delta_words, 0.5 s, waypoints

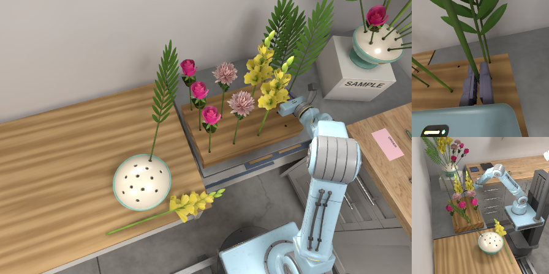R 369 789 532, -43 24 87, 90 4 43, 5. Base. Camera 1793, 6 92 39, 100 -7 0

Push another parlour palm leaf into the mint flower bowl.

R left 12 up 65 near 122 ccw 7 tipleft 11 open 2 B500500500
